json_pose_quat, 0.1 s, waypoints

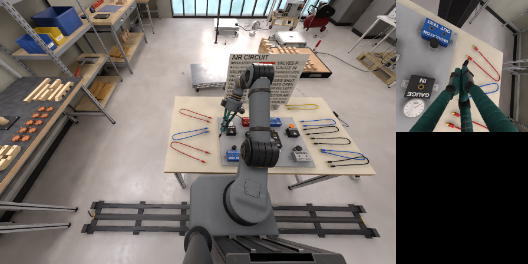R 485 7 132, -53 29 -79, -70 38 61, 6. Base. Head 0 57. Camera 10 169 841, 54 0 -84, 0 -100 0
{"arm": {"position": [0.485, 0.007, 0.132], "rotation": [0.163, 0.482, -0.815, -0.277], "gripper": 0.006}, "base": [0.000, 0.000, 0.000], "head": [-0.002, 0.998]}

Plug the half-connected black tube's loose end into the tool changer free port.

{"arm": {"position": [0.484, 0.007, 0.156], "rotation": [0.170, 0.481, -0.813, -0.281], "gripper": 0.000}, "base": [0.000, -0.001, 0.000]}
